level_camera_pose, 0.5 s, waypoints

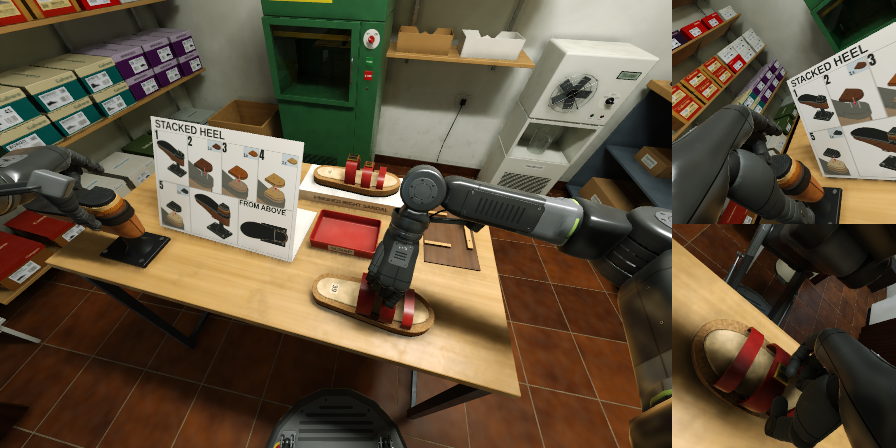R 112 475 254, -7 98 20, -30 17 -94, 13, tips 17 26 106, 18 66 105, 6 43 74, -10 41 66, -22 39 59. L -407 281 317, -11 92 39, 23 40 -89, 63, tips 15 7 124, 15 -100 126, 7 -43 74, -10 -40 66, -22 -39 59. Base. Head 0 46. Camera 555, 0 75 67, 100 0 0
R528619313493598520470517406013t500500500i500500500m500500500r500500500l500500500 L398570329489592539523540411063t500500500i500500500m500500500r500500500l500500500 B500500500 E500500

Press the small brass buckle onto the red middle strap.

R528618314494598521470518406015i499504505m500501499 L398570330489592539523540411063r500499500l500500499 E499500
